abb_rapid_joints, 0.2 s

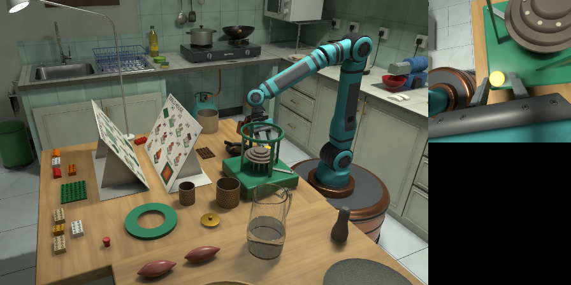R joints 20 -3 119 33 72 69, 584 -69 87, 11 51 -85, 98 -21 0, 43. Base. Camera 1624 792 811, -57 -67 -47, -76 65 1
MoveAbsJ [20.2,-2.9,118.6,33.1,72.2,69.4], vmax, fine, tool0;
g_MoveTo 43.1;
Set_base [0.0,0.0,0.0];

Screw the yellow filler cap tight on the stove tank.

MoveAbsJ [18.7,1.3,114.2,27.8,82.3,52.7], vmax, fine, tool0;
